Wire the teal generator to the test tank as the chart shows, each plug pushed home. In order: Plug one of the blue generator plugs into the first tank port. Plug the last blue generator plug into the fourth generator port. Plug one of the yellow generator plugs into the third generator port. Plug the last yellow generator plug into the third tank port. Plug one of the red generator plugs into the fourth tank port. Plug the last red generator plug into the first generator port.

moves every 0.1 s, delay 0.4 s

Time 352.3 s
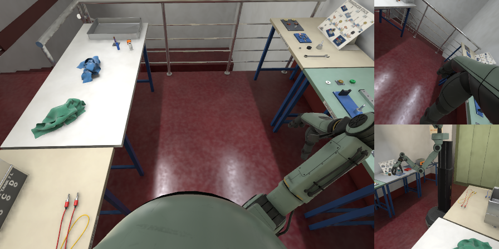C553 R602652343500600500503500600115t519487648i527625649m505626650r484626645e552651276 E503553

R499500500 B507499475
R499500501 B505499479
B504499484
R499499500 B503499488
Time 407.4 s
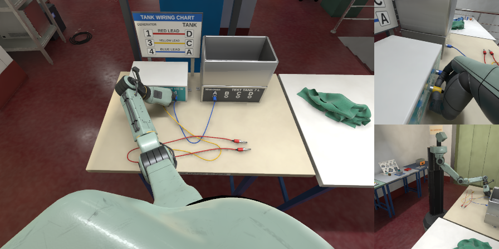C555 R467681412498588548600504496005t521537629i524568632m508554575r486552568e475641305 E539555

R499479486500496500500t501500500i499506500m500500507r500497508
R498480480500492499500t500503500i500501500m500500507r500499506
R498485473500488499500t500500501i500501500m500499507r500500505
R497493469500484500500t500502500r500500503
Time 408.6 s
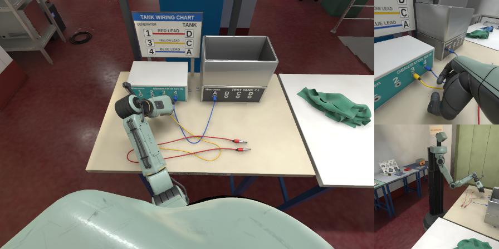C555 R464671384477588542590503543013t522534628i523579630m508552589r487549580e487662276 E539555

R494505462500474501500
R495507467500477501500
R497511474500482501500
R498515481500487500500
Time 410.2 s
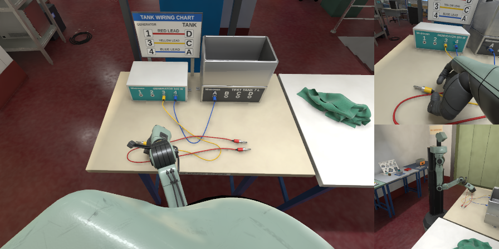C555 R456682347453588512525500597013t522534628i523579630m508552589r487549580e507672238 E539555

R492508503
R496509501
R499510500
R502508499
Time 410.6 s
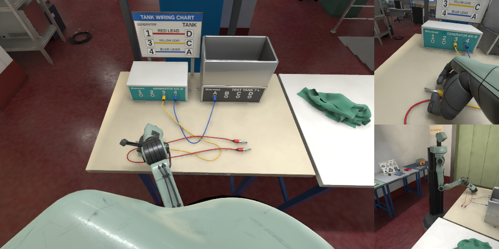C555 R446687351453588509521501598013t522534628i523579630m508552589r487549580e505672243 E539555

R506505499
R508505498m499501502
R509505497
R510505497t498500501m499501503
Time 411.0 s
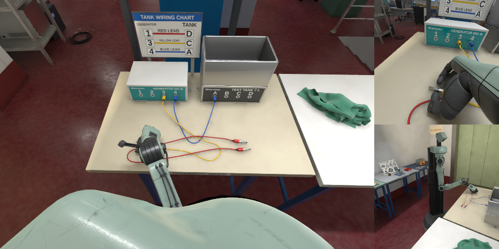C555 R444691352453588509520500598013t522534628i523579630m508552588r487549580e505672243 E539555

R510505497t498499501
R509505497m500500503
R509505498t496499501m501500500
R506504498500499500500t496502500i500497500
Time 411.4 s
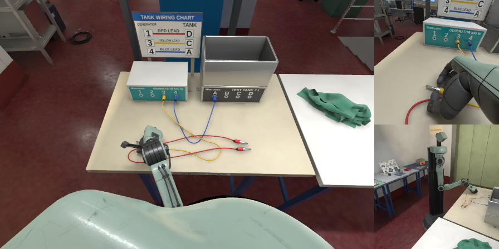C555 R447691351453588510520500598013t524534628i523579630m508552588r487549580e506672242 E539555

Rt496504500i500495500m500500499
hold
R502504500t497499500i501495500
Rt497497500i501495500
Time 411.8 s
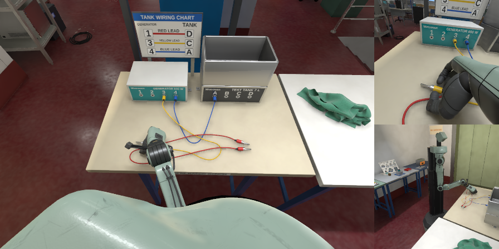C555 R450691351452587509520500598012t526534628i523579630m508553591r487549580e507672240 E539555

Ri501495500
Ri500495500
Ri500495500
Ri500495500
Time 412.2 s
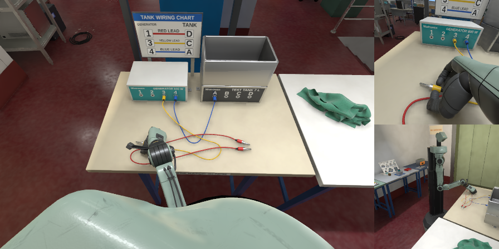C555 R450691350452587509520500598008t525537628i524574631m508553590r487549580e507672240 E539555

Ri501495500
Rt497502500i501497498
Rt498511497i502490494m500500497r500500497
Rt499519493i504484489m500499496r500500496
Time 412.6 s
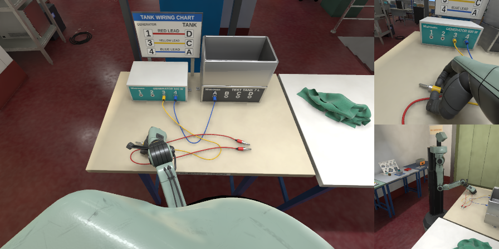C555 R450692351452587509520500598006t526535627i524568631m508553590r487549580e507672240 E539555

Rt499521491i504481488
Rm500500496r500500497
Rt499521490i504480487m500500496r500500497
Ri504479487m500500496r500500497
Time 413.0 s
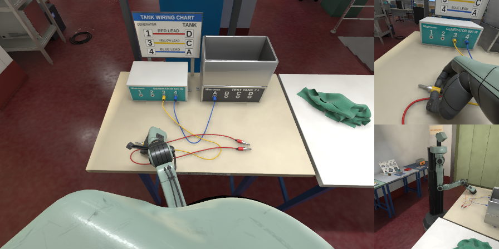C555 R450692350452587509520501598004t526536627i525565630m508553589r487549579e507672240 E539555

Rm500500496r500501497
Rt499522489i504479486m500500496r500501497
hold
Ri504478486m500500497r500501497
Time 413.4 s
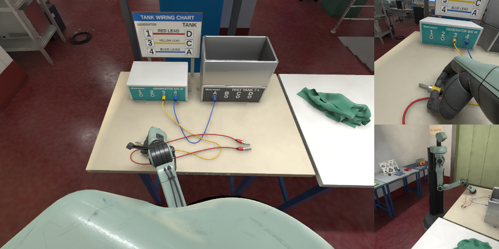C555 R450691350452587509519500598002t526537628i525565631m508552584r487549574e507672240 E539555

hold
R501503500t499521489i504479486m500501498r500501498
R501496500t499519491i504482488r500501498
R502486500500501500500t499517492i504483489m500502498
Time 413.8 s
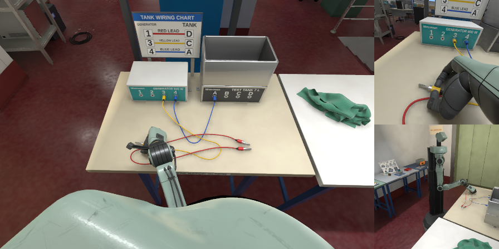C555 R450691351452587509519500598002t526537629i525565631m508552579r487550571e507672240 E539555

R506475502501502500500t499516493i503485490r500501499
R511471503500504500500t499515493i503485491
R521474506499508500500t500514494i503486492
R532480509499511500500
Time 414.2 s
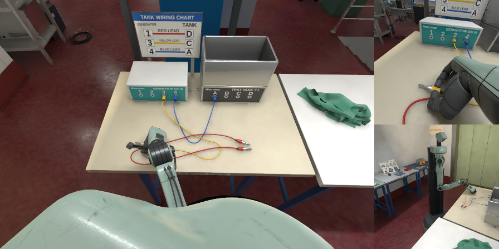C555 R451691350452588509520501598002t525537629i525564632m508553577r487551568e507672240 E539555

R545488513499516500500t500513494i502487492
R555494515499520500500
R559498516499522500500
R560500517499523500500
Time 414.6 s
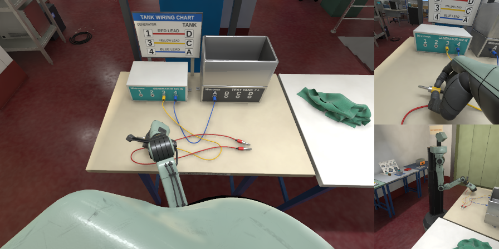C555 R456679352453587513527501596003t523537629i525565632m508554575r487552567e505672243 E539555

R560501518499523500500t502513494
R561501518499523499500
R561500517499523499500
R560500517499523500500t503513494
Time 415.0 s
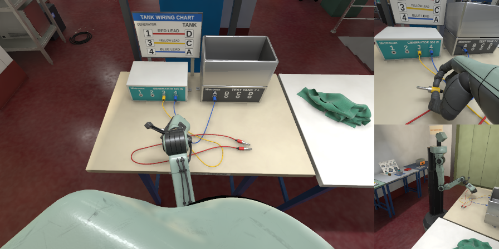C555 R479676359457587524553502585003t522537630i529564632m508554575r487552567e506672245 E539555

R561500518499523500500
R561500518499523500500
R560500518499523500500
R558500517500523499500
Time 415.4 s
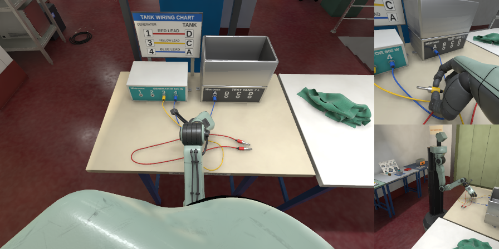C555 R507676368467587536579504562003t522537630i530564632m508554575r487552567e507671252 E539555

R553500517500521499500
R547501518500518500500
R537504518500514500500t504513494
R527506518500510499500
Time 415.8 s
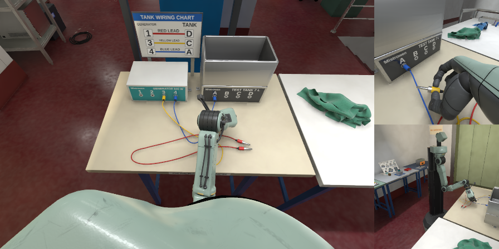C555 R534676377479587544595507531003t522537630i530564632m508554575r487552567e510669264 E539555

R518507520500507499500
R512508521500505499500
R506509520500503500500
R502509517
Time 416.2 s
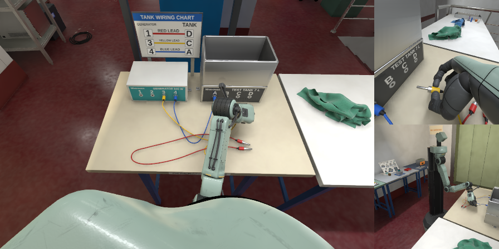C555 R555677385491587548600508505003t522537630i530564632m508554575r487552567e515664276 E539555

R500506510
hold
hold
Rt504511495
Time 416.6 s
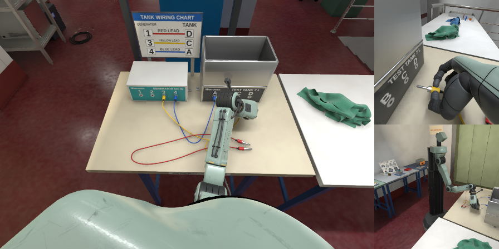C555 R561680394495588548600508497003t523537630i530564632m508554575r487552567e517660285 E539555

Rt501504498i498495497
Rt500499500i500501500
hold
Rt500499500i501501500
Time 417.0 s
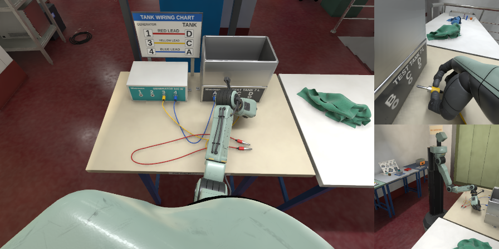C555 R561682396495588548600508497003t523537630i530564632m508554575r487552567e517659286 E539555

Rt499498500i499506500m500499505r500498504
Rt499496499i497510499m500498508r500497507
Rt499494500i496512499m500499510r500497509
Rt500494500i497510499m500499509r500499507
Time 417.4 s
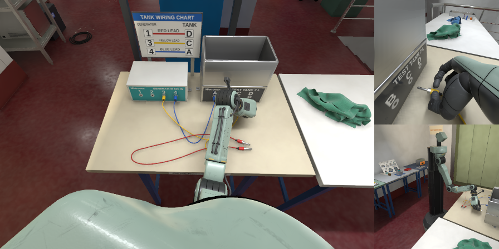C555 R561682396495588548600508497004t523536630i529564632m508554575r487552567e517659286 E539555

Rt500498499i498505499m500500506r500500505
Rt500501499i498502499r500500503
Rt500503499m500500502r500500502
Rt500503500i498500500
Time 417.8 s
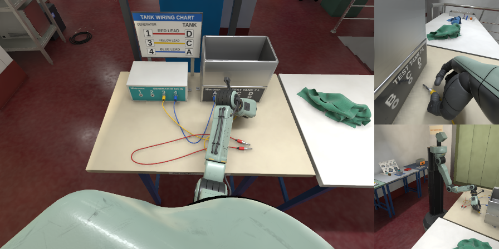C555 R561682396495588548600508497012t522532629i527574631m508552583r487549574e517659286 E539555

Rt500503500r500500501
Rt500502500
hold
hold
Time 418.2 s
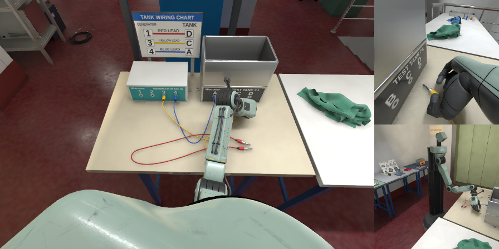C555 R561682396495588548600508497016t522531629i524579630m508552589r487548579e517660286 E539555

R500493494
R499485487
R499478481
R498474477
R498473476
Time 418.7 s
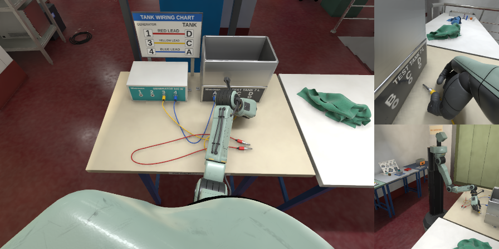C555 R561682396495588548600508497013t522534629i523579631m508552590r487548580e517659286 E539555

R498475478
R499480483
R499486488
R500492494
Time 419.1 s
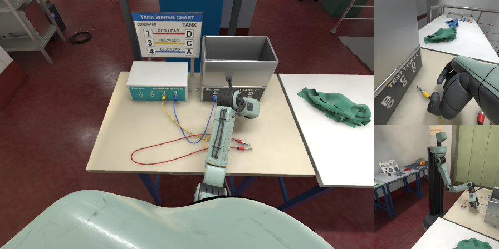C555 R561672388495587548600508497013t522534629i523579631m508552590r487548580e517661283 E539555

R500498498
hold
hold
R498507504500504499500
